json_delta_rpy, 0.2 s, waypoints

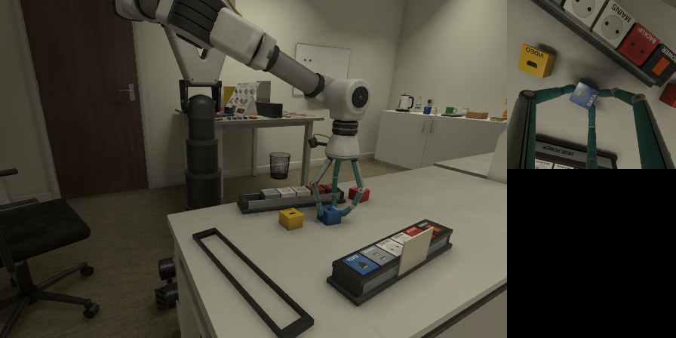R 490 218 32, 0 0 -100, 11 99 0, 43, tips 0 -43 199, 18 11 199, -17 11 200. Camera 964 -264 337, -85 43 -29, 44 90 2

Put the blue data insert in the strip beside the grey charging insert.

{"arm": {"position": {"x": -0.1, "y": -0.3, "z": 8.0}, "grip": 0.16, "thumb": {"thumb_x": 0.0, "thumb_y": 8.4, "thumb_z": -0.9}, "index": {"index_x": 0.5, "index_y": -6.2, "index_z": -0.7}, "middle": {"middle_x": 0.6, "middle_y": -6.1, "middle_z": -0.9}}}
